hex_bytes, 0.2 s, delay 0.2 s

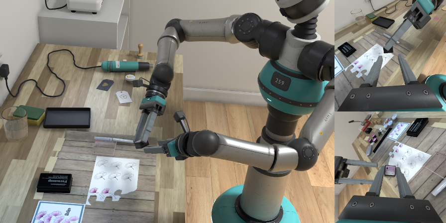R -12 877 1133, -26 58 -77, -56 57 61, 32. L 32 869 1090, -56 57 60, 73 0 68, 45. Camera 983, 4 56 83, 100 -8 0

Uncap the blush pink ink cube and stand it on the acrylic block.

800801800800800800FE8800800801800800800700
